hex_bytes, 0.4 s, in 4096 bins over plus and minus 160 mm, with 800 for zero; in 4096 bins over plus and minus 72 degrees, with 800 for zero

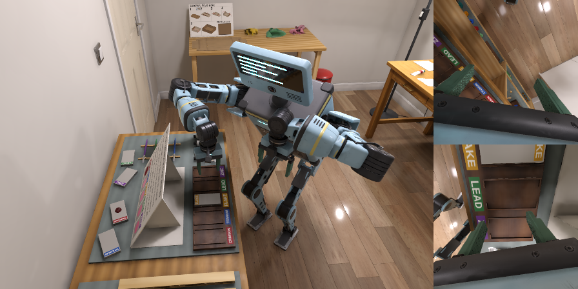R -45 882 921, 0 100 0, -96 0 -27, 72. L 209 758 808, 0 100 0, 75 0 -66, 110. Base. Camera 972, -1 63 78, 100 1 0

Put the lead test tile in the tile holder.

56F7867A9803802BD1595800800800800800800000800800800
